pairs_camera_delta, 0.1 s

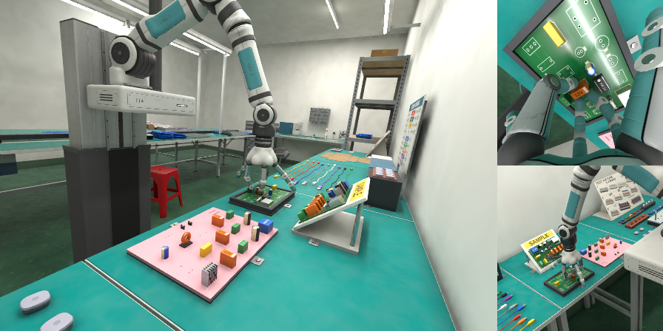R 38 79 786, -7 97 23, -48 17 -86, 23, tips 0 -20 147, 112 -36 129, 11 16 147, -12 15 147, -113 -37 129. Base. Camera 275, 9 -97 -22

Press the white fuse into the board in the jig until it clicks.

position x=+2 y=-17 z=-6 rotation rx=-0.8 ry=+1.7 rz=+1.4 grip=+1 thumb thumb_x=+0 thumb_y=-1 thumb_z=+0 index index_x=+0 index_y=+0 index_z=+0 middle middle_x=+0 middle_y=+0 middle_z=+0 ring ring_x=+0 ring_y=+0 ring_z=+0 little little_x=+0 little_y=+0 little_z=+0 | base forward=+0 left=+0 turn_left=+0.0
